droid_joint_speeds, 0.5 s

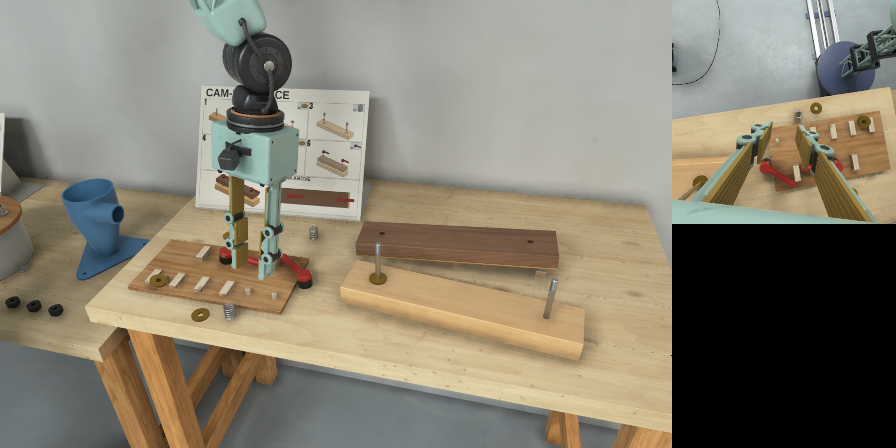R joints -33 46 111 -11 33 -30, 613 331 941, -8 -18 -98, -96 29 2, 48. Torso joints 242. Camera 975 -330 1490, -25 80 -55, 96 27 -4

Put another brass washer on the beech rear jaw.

[-0.03, 0.09, 0.33, 0.02, -0.29, 0.74, 0.73, 0.000]
